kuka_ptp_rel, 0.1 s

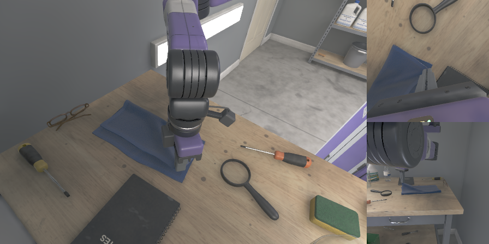R joints -67 81 -89 66 -98 87 -99, 222 639 67, 0 0 -100, -78 63 0, 2. Torso joints 486. Camera 81 864 499, 37 -58 -72, -79 -60 8

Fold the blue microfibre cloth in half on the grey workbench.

PTP_REL {A1 -0.24, A2 -0.84, A3 -0.54, A4 -0.42, A5 -0.51, A6 -0.91, A7 -0.03}
GRIP(4.3)
